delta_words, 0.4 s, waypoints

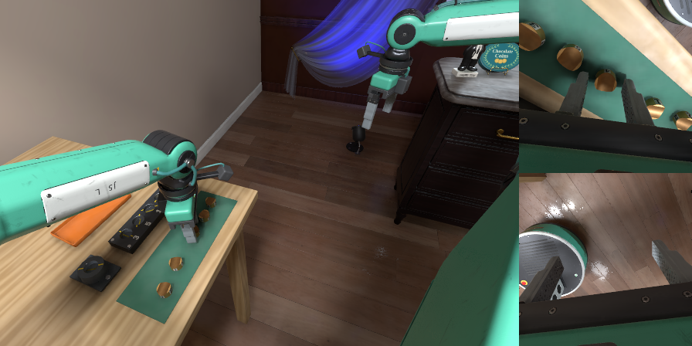R 315 356 627, 0 100 0, 70 0 71, 110. L -158 478 351, 0 100 0, 12 0 -99, 42. Camera 502, -1 67 75, 100 1 0

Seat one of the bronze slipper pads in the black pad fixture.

R right 0 tipaway 0 L right 0 tipaway 0 close 42
